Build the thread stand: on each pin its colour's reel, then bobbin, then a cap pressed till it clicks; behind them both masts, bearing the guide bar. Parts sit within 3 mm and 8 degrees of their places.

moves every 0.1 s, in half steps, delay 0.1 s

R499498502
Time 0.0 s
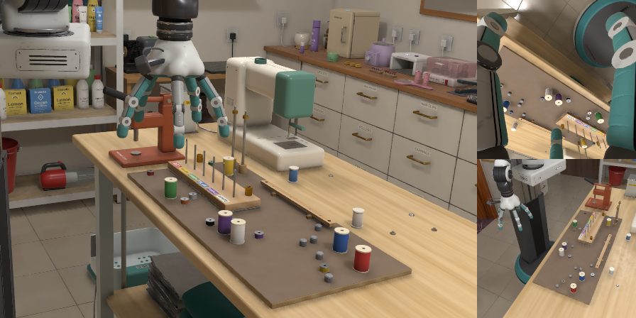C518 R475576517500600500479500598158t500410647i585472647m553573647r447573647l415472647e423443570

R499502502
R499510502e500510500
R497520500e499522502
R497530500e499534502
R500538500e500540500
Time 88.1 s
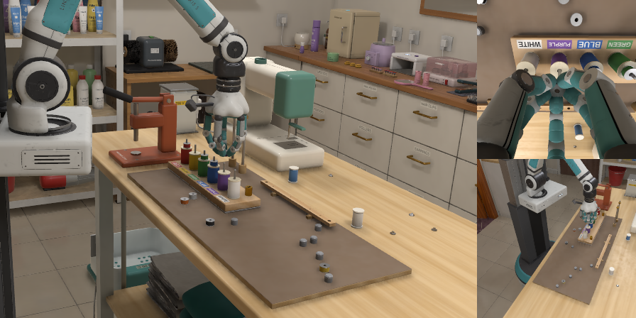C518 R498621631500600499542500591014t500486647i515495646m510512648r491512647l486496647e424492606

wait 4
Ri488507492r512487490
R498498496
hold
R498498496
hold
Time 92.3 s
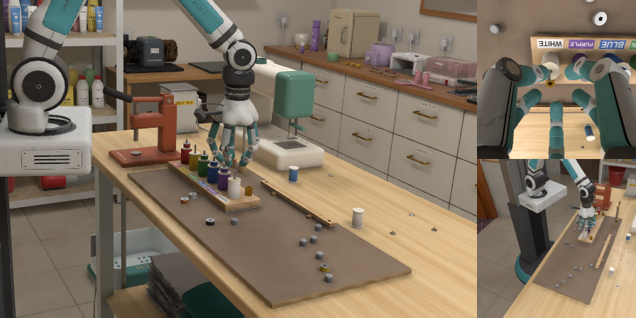C518 R506623616500600502541498591041t500472647i528491647m517523647r483523647l473491647e430494602

R550514409498498499500
R549516410
R550516412
R550516412498498499500
R549516410
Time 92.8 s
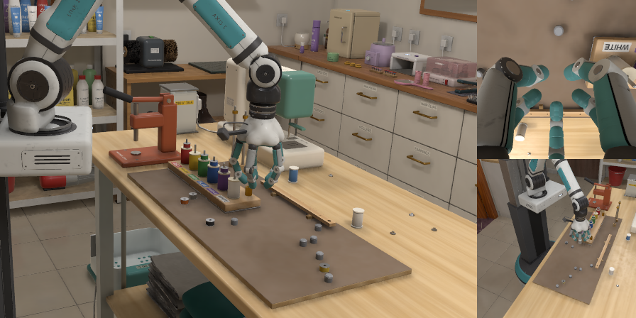C518 R520627592500600502539498592041t500472647i527491647m517523647r483523647l473491647e442500594

R549514410498498499500
R551514410
R550516412
R550516412498498499500
R549514410
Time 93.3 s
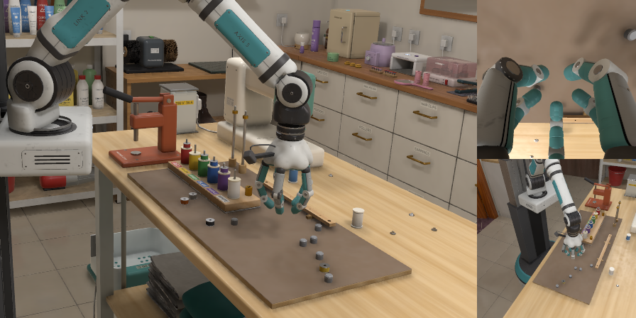C518 R536632565500600502537499593041t500472647i527491647m517523647r483523647l473491647e453510584

R549514410
R549516413498498499500
R550518414
R545528421
R537536434498498499500
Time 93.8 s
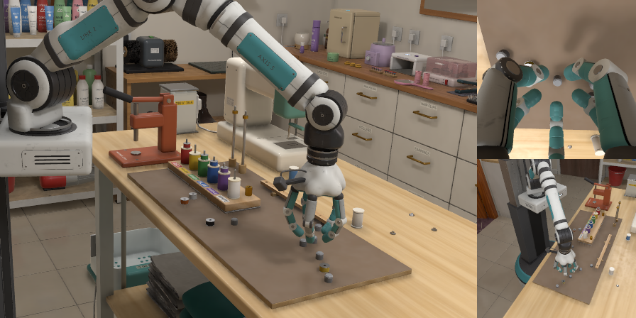C518 R548637544500600501537499593041t500472647i527491647m517523647r483523647l473491647e464525573

R520536460
R507530485
R501516498
hold
R497498500498500499500
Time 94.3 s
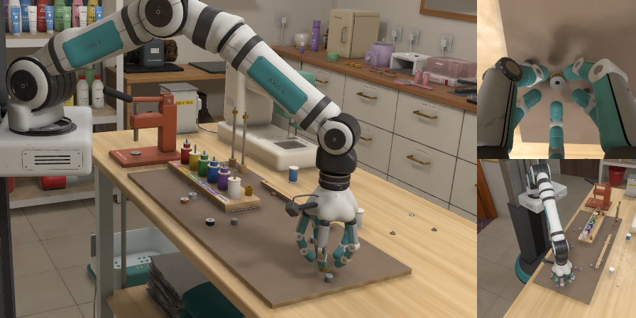C518 R551644539500600501536499593041t500472647i527491647m517523647r483523647l473491647e468532569

hold
hold
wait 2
R497496503
R499496504
hold
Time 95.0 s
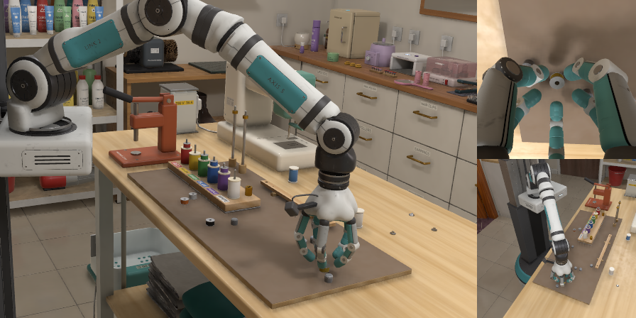C518 R551644539500600500536500593041t500472647i527491647m517523647r483523647l473491647e467531570

hold
hold
R497506500t500503500i497501500m498497500r502497500l504501500
R496514502t500505500i495502500m497496500r503496500l505502500
R496518502m497496500l505502500
R497516500t500505500i495502500m497495500r503496500l506502500
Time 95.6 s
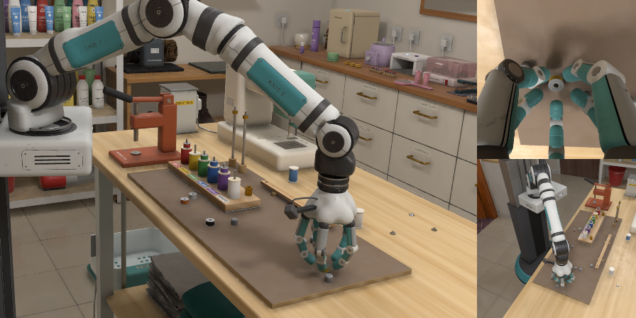C518 R551647539500600500536500593032t500476647i523492647m514520647r486520647l478493647e468532570

R497512500t500505500i495502500m497495500r503496500l506502500
R497508500t500505500i495502500m497495500r503496500l506502500
Rt500505500i495502500m496495500r503496500l506502500
Rt500505500i495502500m496495500r503496500l506502500
Rt500505500i495502500m496495499r503496500l507502499
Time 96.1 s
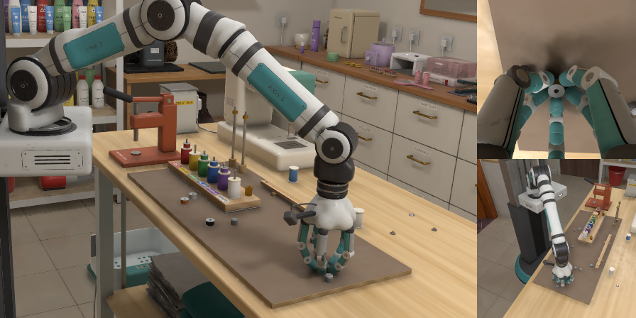C518 R551649539500600500536500593019t500483647i517495647m510514647r489515647l483495648e469533569

R496498502t500505500i494502500r503495500l505501499
R492486506t500502499i496501498m497496498r502497498l506502497
R486470514t500506496i491503494m494491494r506493494l512503493
R462464536500502500500t500510494i485504491m490487491r509488491l517505490
R437468557t500511493i483505489m489485489r510487490l518505489
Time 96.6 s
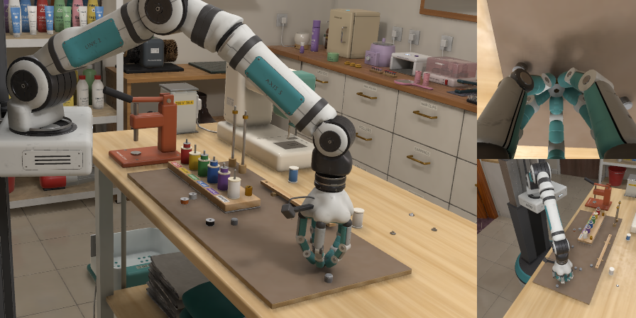C518 R547644543500600500536500593015t500485647i515495647m509512647r491513646l485496648e465527572

R424474569i484505490m489486490r509488492
R421478572
R420480574500502503500
R420480574t500510495i485505491
R419480573
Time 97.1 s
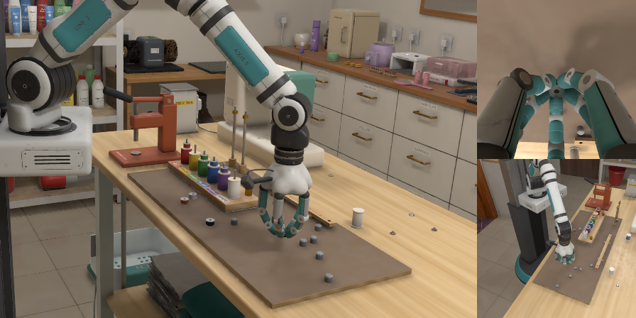C518 R526639562500600500537500593014t500485646i515495647m509512647r490512646l485496647e452509582

R419482573500502500500
R420482574
R421480572502502501500
R423480574
R426480576
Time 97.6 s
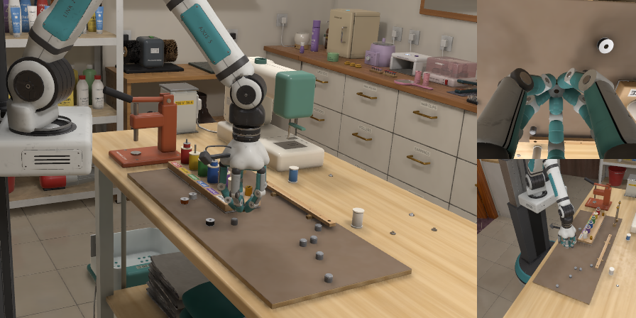C518 R505634583500600500539500592014t500485646i515496647m509512647r490512646l485496647e436497592

R434480583m490486490r510489492l517504490
R443482590502502501500
R455482595
R465480598
R472480602502502501500
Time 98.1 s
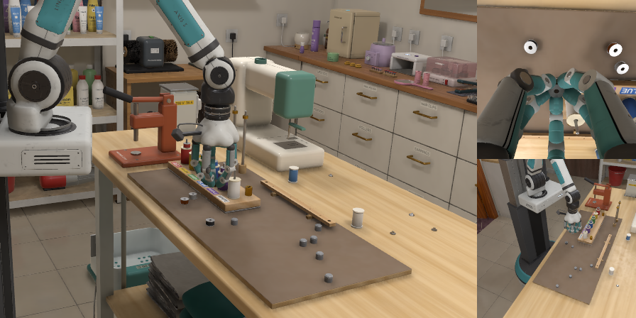C518 R490628611500600499540501592014t500485646i515496647m509512647r490512646l485496647e422491600

R474482603
R475482604
R475480604
R475480604503502500500
R477480603
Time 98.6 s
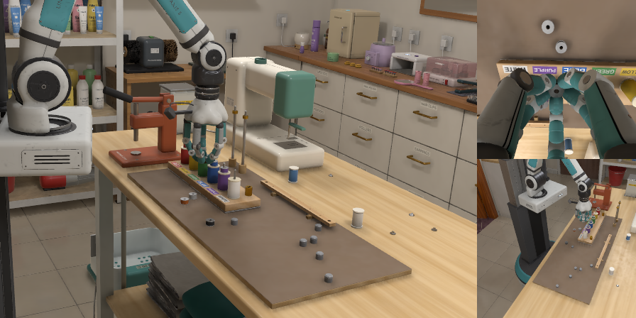C518 R484624636500600499541501591014t500485646i515496647m509512647r490512646l485496647e417490607

R478480604
R478482604
R478484601502502501500
R480488590
R486502561
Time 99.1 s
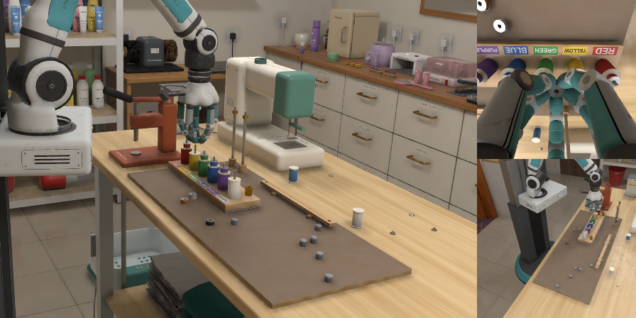C518 R478620664500600499542501591014t500485646i515496647m509512647r490512646l485496647e418492615

R493514533
R498512512
R500504503t500510494m490487491r511490492l518503490
hold
hold
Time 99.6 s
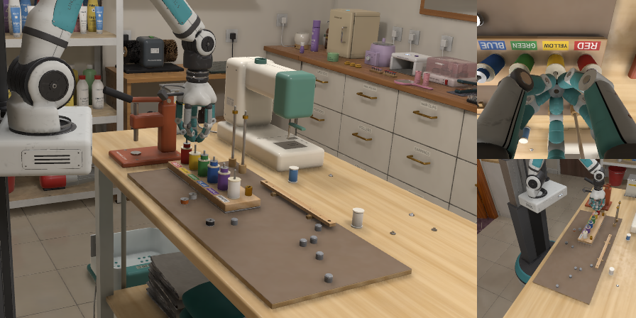C518 R477623668500600500542500591014t500485646i515495647m509512647r491513646l485496647e419493618

hold
hold
R498498496
R499498494
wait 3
R498500499
R500506497503500500500
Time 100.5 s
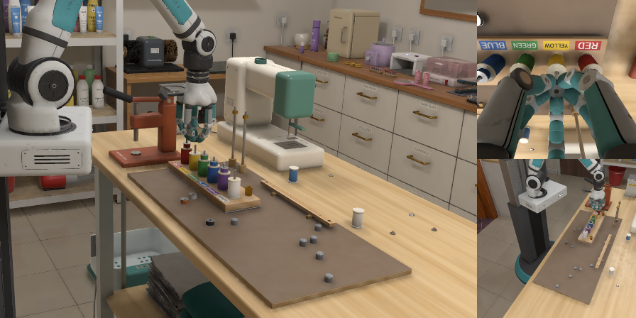C518 R477623668500600500542500591014t500485646i515495647m509512647r491513646l485496647e420493617

R500510497504500498500
R498510496
R497508497
R498508499
R500510497
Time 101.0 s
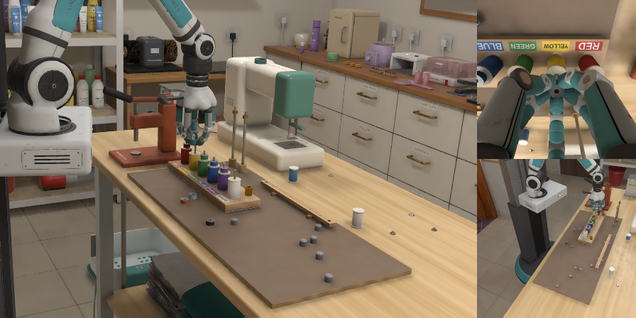C518 R477625668500600502542498591014t500485646i515495647m509512647r491513646l485496647e421493618

R500510497
R500508497
R498508499
R497510497
R497510497
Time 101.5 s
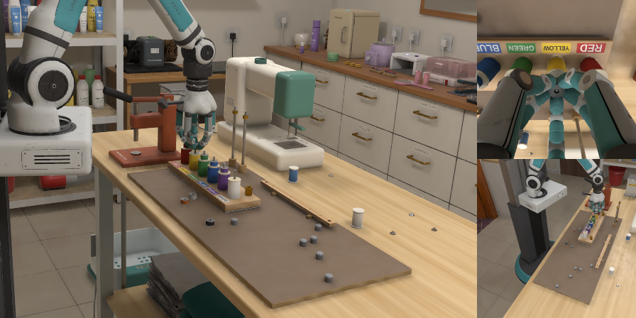C518 R477628668500600502542498591014t500485646i515495647m509512647r491513646l485496647e422494619

R500508497
R500508497
R498506499
R498502499
hold
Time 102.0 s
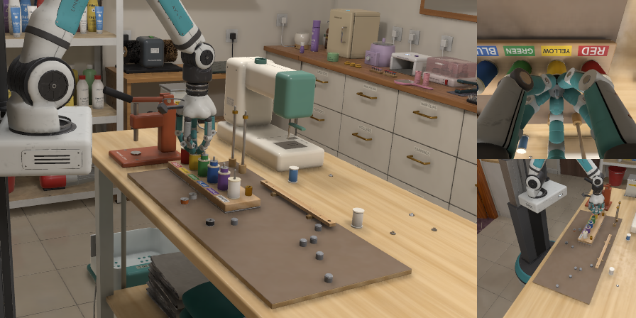C518 R477631668501600502542498591014t500485646i515495647m509512647r491513646l485496647e423495620

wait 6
R498500499500502500500t500507497i489503494m492490494r507493495l513501494
Rt500502499i497501498m498497498r502498498l504500498
Rt500499500i501500500m500501500r500501500l499500500
Rr500501500
Rt500499500m500501500r500501500l499500500
R498498496i501500500r500501500
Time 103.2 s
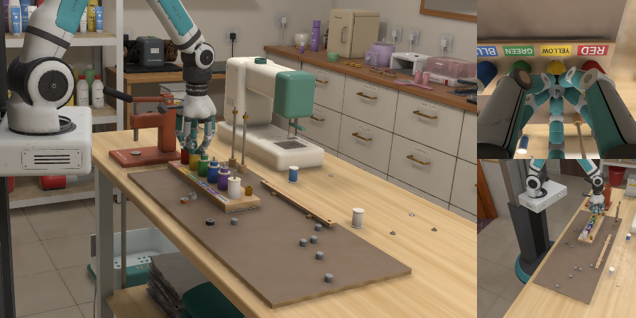C518 R477631668501600501543498590018t500484646i517495647m510514648r490514647l484495648e423495621

R498484496t500497499i503499499m502502499r498503499l497499499
R499468494500502500500t500493500i507497500m505507499r495506500l492497499
R498450480503512497500t500493500i506498500m504506499r496505500
R496446461505520494500i504498500m503504500l495498500
R494474435506526492500
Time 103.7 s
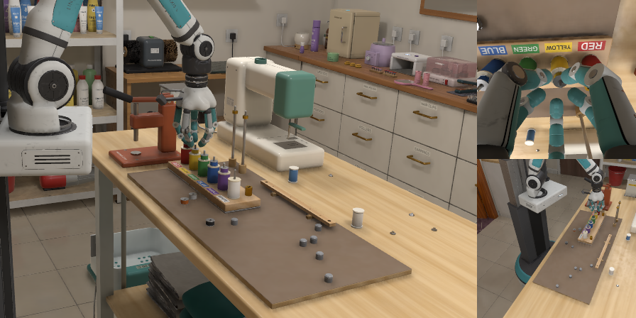C518 R477622664503600503550496587032t500476646i523493647m514519646r486520646l477493647e416491614

R494510414506530492500
R494534407505530491500l501500500
R493542408505530491500
R493544411505530491500
R494546414505530491500
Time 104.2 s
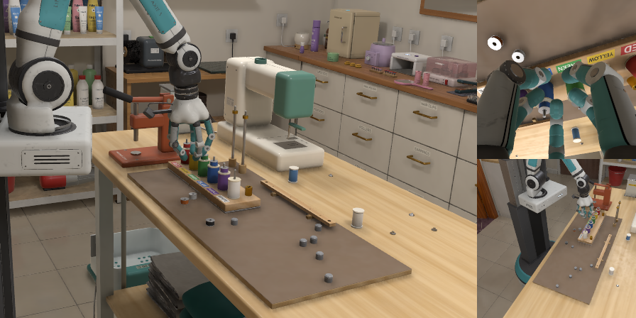C518 R476630640512599507571486569033t500476646i523492646m514519647r486520646l477493647e412489605

R497550425505530491500
R502554442504528493500
R507546467504522495500
R506534487503514497500
R503516497
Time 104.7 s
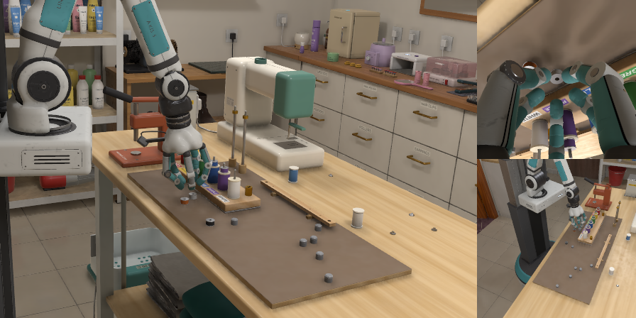C518 R477643628519598508584480551033t500476646i523492646m514519647r486520646l477493647e421491606

hold
hold
hold
hold
hold
R500506497
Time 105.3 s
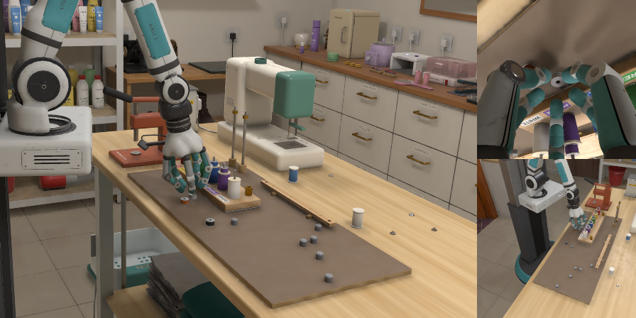C518 R477643628519598507584480551033t500476646i523492646m514519647r486520646l477493647e421491607

R500512497501502498500
R501516498
R501518498
R501516498
R500510500
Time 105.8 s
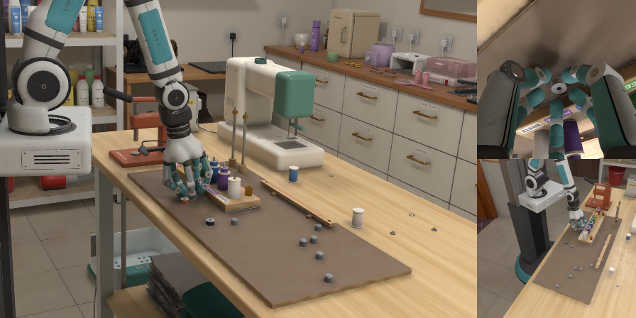C518 R477648628520598507584479550033t500476646i523492646m514519647r486520646l477493647e426493608

R497504503498500506500
R492502509495500512500
R486502517494500513500
R481502520491500511500t500499501
R480504517489500517500
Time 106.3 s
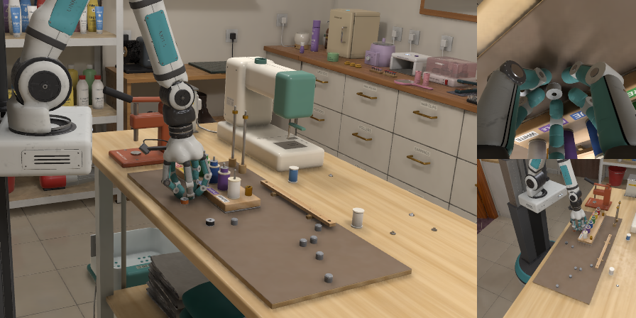C518 R475649631511599502586489551032t500477646i523492646m514519646r485520646l477493647e428494611

R478504513488500524500r501500500
R480502509492500516500
R482500506
R487500503
R496500499502500501500
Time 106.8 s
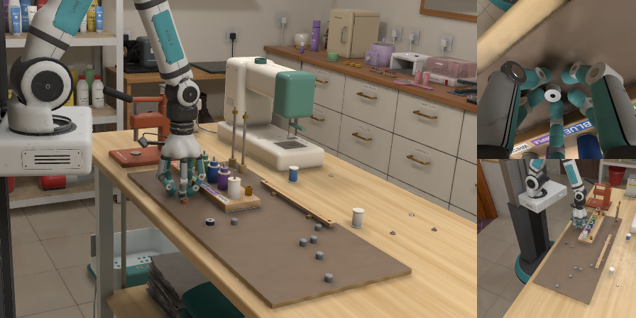C518 R470649634501600496586501551031t500476647i522493646m513519646r486520646l477493647e429496615

R505500494
R509500492i501500501m502500501
R508500494m501501501
hold
hold
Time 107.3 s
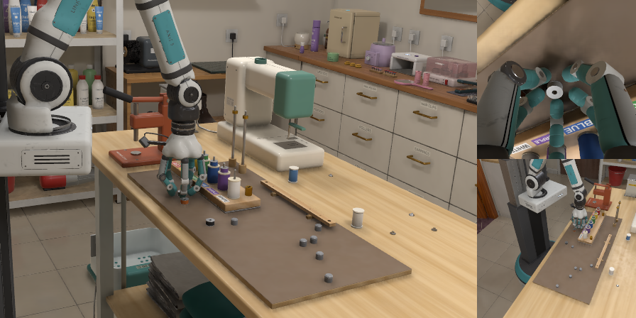C518 R471649634500600497586502551032t500476647i524491647m515519647r486520646l477493647e430496614

Ri498502500m499501500
Rt500502500i497502500m498499500r500499500l502500500
Rt500505500i494503500m496496500r502496500l505501500
R501502496498498499500t500506500
Rt500506500i493503499m497495500r503496500l505502500
Rt500506500i492503499m496495500r503496500l505502500
R503504497t500506500i491503498m496495500r503496500l505502500
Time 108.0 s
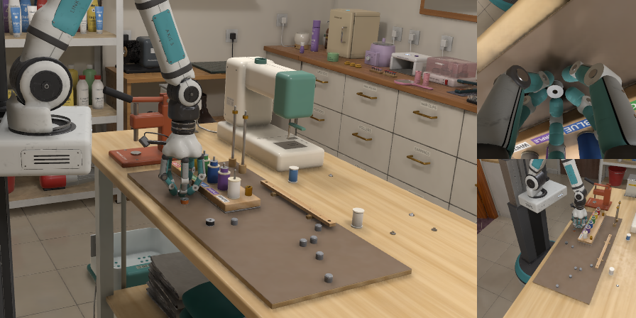C518 R471649634500600497585502552021t500483647i524492648m511515647r488516647l482494647e430496614

Rt500506500m498497500r503496500l506502500
Rt500500499i490504498m499499499r500500499l501500499
R500500497i493503499
R500486497500496500500i494502499
R503464497500490500500t500508497i496501497m495494496r504494497l509503496
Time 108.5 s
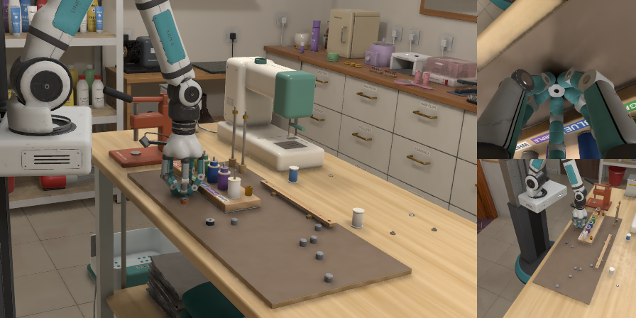C518 R471648634500600496585502552019t500483647i514495648m511514648r489515647l484494647e429495614

R514436493500480500500t500511496i492502495m493489494r508489495l514505494
R527418486500472500500t500511496i492502494m492488493r509488494l516505493
R552420475500468500500t500510495i490502494m491488493r508488493l515505492
R572432466500468500500t500511495i489503493m489488492r508487492l516506491
R585446461500468500500t500512494i487503493m488487491r509486491l517507490
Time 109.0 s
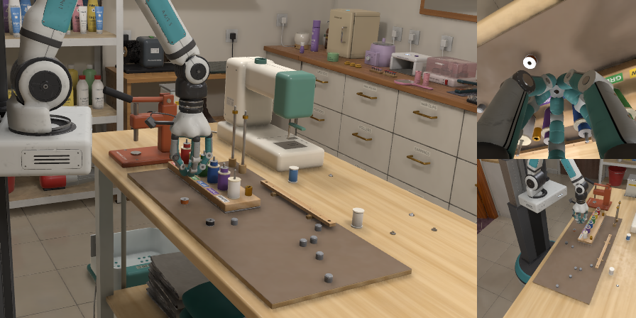C518 R480631630501600497571502570015t500486647i514496646m511512647r491514647l486495648e419490606

R587456458500468500500t500513493i487503492m488487490r509485490l517507489
R584462458500468500500
R578468463498468499500
R553490474498474499500r509486491
R526510485498482499500
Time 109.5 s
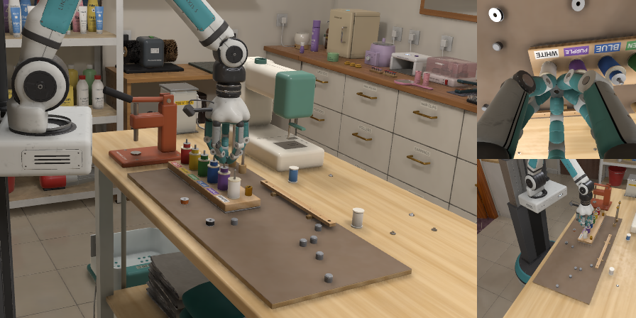C518 R502620620501600497548502588015t500486647i513496646m510512647r490514647l486495647e426493604

R508512494
hold
R498498499501500498500
hold
Rm488487490r509485491l517508490
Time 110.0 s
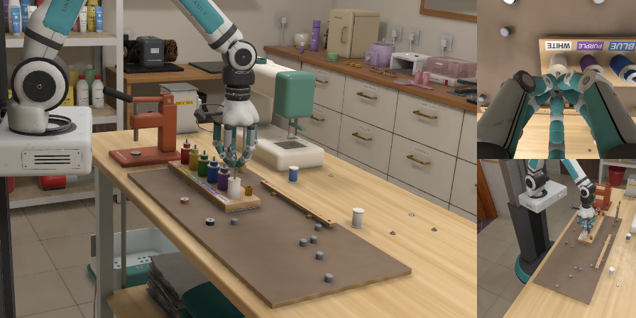C518 R504622619502600497542502591015t500486647i513496646m510512647r491514647l486495647e428493604

hold
hold
R497502497
R495506496500500497500
R495508496501500496500
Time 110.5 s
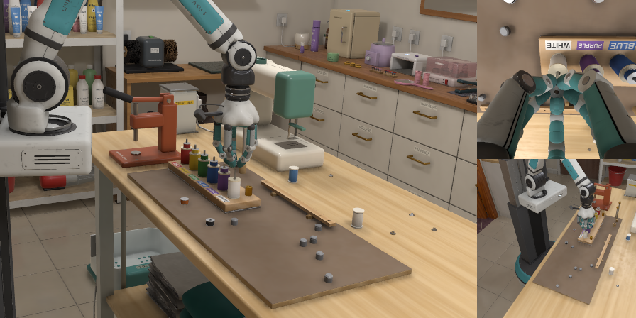C518 R504623619502600497542502591015t500486647i513496646m510512647r490514647l485495648e428493604

R497508497
R498510499
R498510499t499512494i488502493m487487490r509484490l517508489
R498508499
R498508499
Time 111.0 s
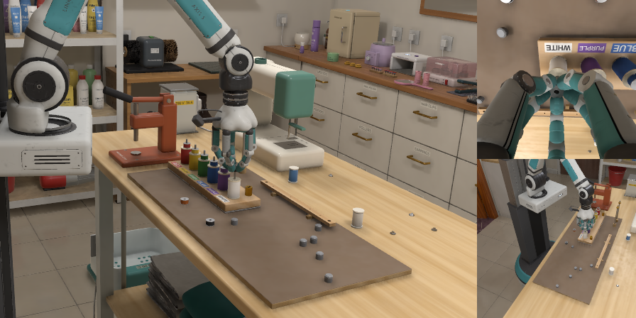C518 R504626619504600498542501591015t500486647i513496646m510512647r490514647l485495648e429494604

R498510499
R498510499
R497510497
R498508496
R500508497
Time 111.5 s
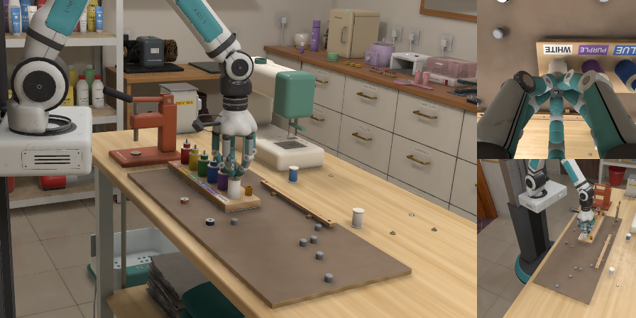C518 R504629619504600498542501591015t500486647i513496646m510512647r490514647l485495648e431495604

R498510499t499511494i489502494l517509489
R498508499
hold
hold
hold
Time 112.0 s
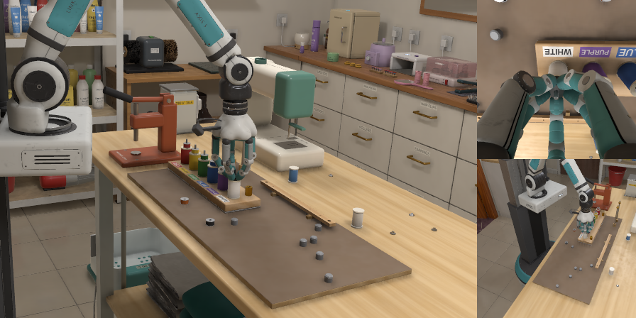C518 R504631619504600498542500591015t500486647i513496646m510512647r490514647l485495648e432495605

R498500499t499511494i490501494m488488490r510485490
Rt500505498i495501498m494494496r505493496l508504496
R498500499500498500500t500499500i500501500m500500501r500500501l500500501
Ri501500500m500501500r499500500l499500500
Rr499500500
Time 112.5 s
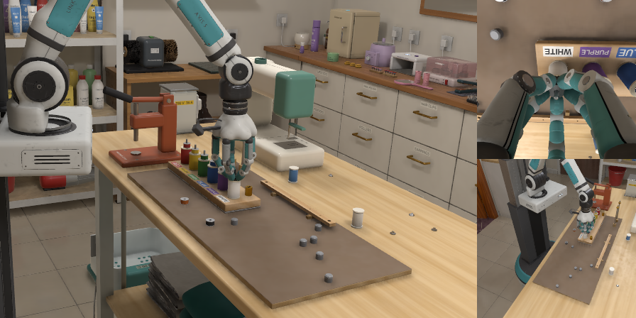C518 R504631619504600498542501591018t500484648i515496647m511513648r489515648l484495649e432495605

Rt500500499i501499499m500501499r499500499l499500499
Rt500499499m501501499r499501499l499500499
Rt500494500i505498500m503505500r497504499l495499499
R498496496t500490499i508497500m505508499r495508499l492498498
R498480496t500490500i510496501m506510500r495507500l491497499
R499460494t500494499i507497501m503505500r497504500l494498500
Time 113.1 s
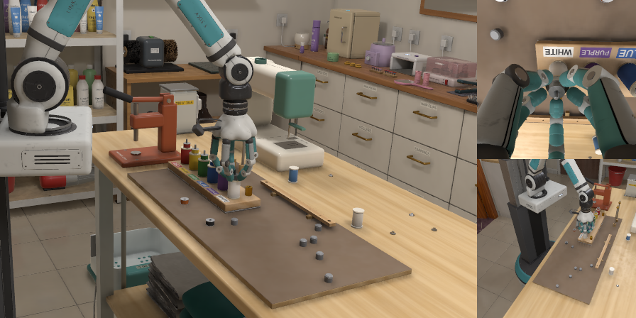C518 R504629618504600498542501591034t500476647i521493646m515520646r485521646l477493646e431495604

R511444475t500498500i503499501r499501500l498499500
R523442451m499499500r501499500
R537468427
R546502411
R551520404500500503500
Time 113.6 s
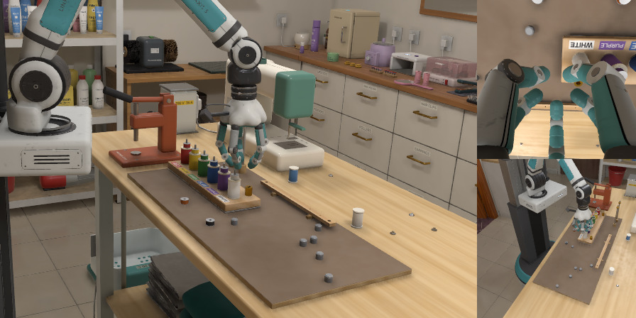C518 R511620604504600498542500591037t500474647i524492647m515521647r485521647l475492646e430494599

R549524403
R549526403
R547526403
R548528405500500500500
R548528405
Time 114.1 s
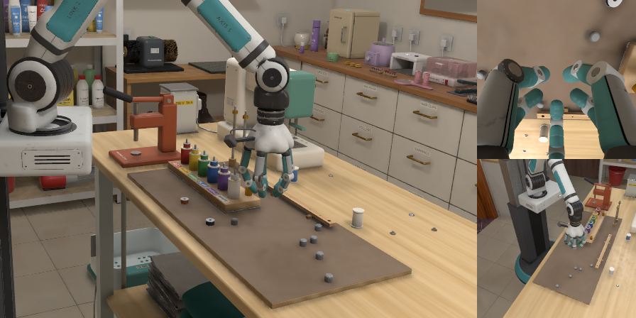C518 R526629575501600499542500591036t500474647i524492647m515521647r485521647l475492646e445502590

R548526405500502500500
R548526405
R548526405500500500500
R548526405
R547526406
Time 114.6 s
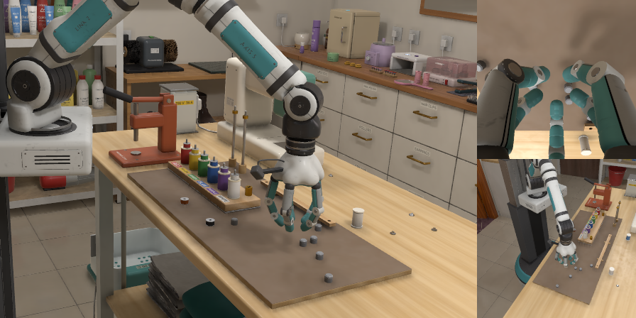C518 R540636549501600500542500591036t500474647i524492647m515521647r485521647l475492646e458515577

R548526408
R546524411500500500500
R541522420
R530522442
R517518467
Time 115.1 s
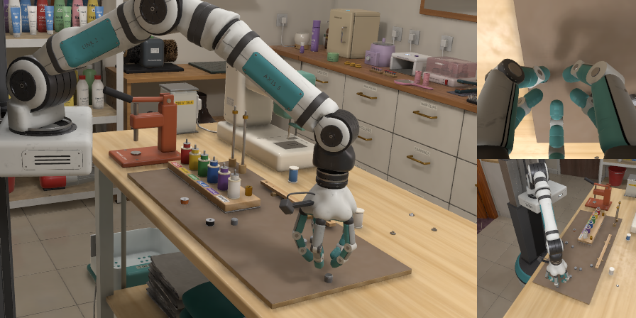C518 R550643530500600501542499591036t500474647i524492647m515521647r485521647l475492646e467533566

R504510485
hold
hold
hold
hold
